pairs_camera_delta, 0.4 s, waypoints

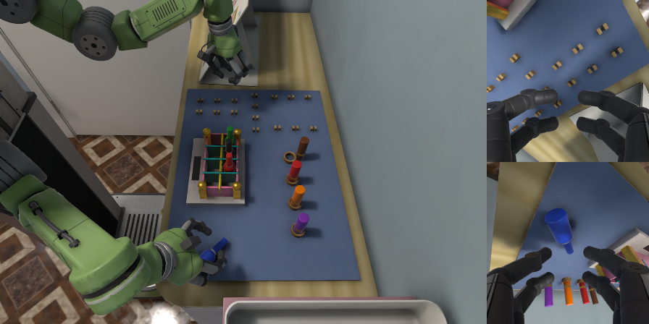R -75 179 608, 37 14 92, -54 -77 34, 39, tips 18 -27 146, 18 28 146, -18 27 146, -18 -27 146. L -36 -246 849, 12 55 83, -76 -48 43, 21, tips 18 18 130, 18 -19 131, -18 -19 131, -18 19 131. Base. Camera 1570, 2 -55 -83

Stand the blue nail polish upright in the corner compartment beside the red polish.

R: position x=+5 y=-4 z=+3 rotation rx=+0.2 ry=-0.4 rz=+36.2 grip=-1 thumb thumb_x=+0 thumb_y=+0 thumb_z=+0 index index_x=+0 index_y=+1 index_z=+0 middle middle_x=+0 middle_y=+0 middle_z=+0 ring ring_x=+0 ring_y=+0 ring_z=+0 | L: position x=+0 y=+0 z=+0 grip=+1 thumb thumb_x=+0 thumb_y=+0 thumb_z=+0 index index_x=+0 index_y=+0 index_z=+0 middle middle_x=+0 middle_y=+0 middle_z=+0 ring ring_x=+0 ring_y=+0 ring_z=+0 | base forward=+0 left=+0 turn_left=+0.0
